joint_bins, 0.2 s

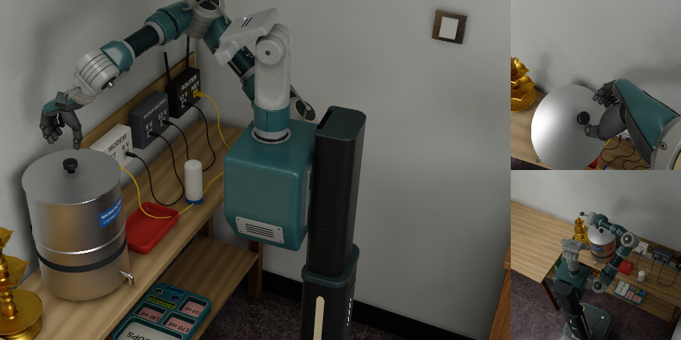R joints 127 19 -105 101 -94 78 -94, 531 51 408, 0 0 -100, 100 -8 0, 52, tips 15 14 124, 21 80 125, 4 80 125, -12 81 122, -27 83 109. Torso joints 641. Base. Camera -392 1258 1331, 29 -77 -56, -93 -36 1

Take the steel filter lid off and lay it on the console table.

125 129 125 132 123 125 132 138 128 128 128 128 128 128 128 128 128 128 128 128 128 128 128 128 128 128 128
